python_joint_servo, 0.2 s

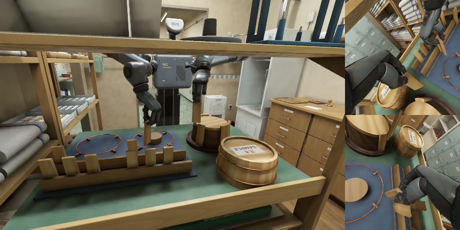R joints 98 72 -105 100 111 -47 -14, 599 -225 978, -15 -20 -97, 59 77 -25, 5, tips 18 27 126, 24 49 120, 6 48 118, -13 40 67. L joints 92 58 -85 116 63 -54 62, 588 -7 1070, 5 -2 -100, -88 47 -5, 6, tips 17 -34 123, 24 -55 125, 6 -57 124, -14 -42 56. Torso joints 666. Base. Camera 1245 -277 1227, -92 22 -32, 23 97 1
right.servo_j([1.709, 1.253, -1.836, 1.750, 1.943, -0.814, -0.242])
right.gripper.move(0.005)
right.move_thumb(0.018, 0.027, 0.126)
right.move_index(0.024, 0.049, 0.120)
right.move_middle(0.006, 0.048, 0.118)
right.move_ring(-0.013, 0.040, 0.067)
left.servo_j([1.611, 1.009, -1.492, 2.018, 1.102, -0.941, 1.082])
left.gripper.move(0.006)
left.move_thumb(0.017, -0.034, 0.123)
left.move_index(0.024, -0.055, 0.125)
left.move_middle(0.006, -0.057, 0.124)
left.move_ring(-0.014, -0.042, 0.056)
torso.move(0.666)
base.move(0.000, 0.000, 0.000)

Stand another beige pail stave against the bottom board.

right.servo_j([1.678, 1.124, -1.748, 1.683, 2.015, -0.881, -0.447])
right.gripper.move(0.000)
right.move_thumb(0.019, 0.041, 0.123)
right.move_index(0.024, 0.044, 0.117)
right.move_middle(0.006, 0.044, 0.117)
right.move_ring(-0.013, 0.040, 0.066)
left.servo_j([1.583, 1.216, -1.472, 2.116, 1.275, -0.821, 0.767])
left.gripper.move(0.000)
left.move_thumb(0.019, -0.048, 0.119)
left.move_index(0.023, -0.047, 0.122)
left.move_middle(0.006, -0.050, 0.122)
left.move_ring(-0.013, -0.042, 0.056)
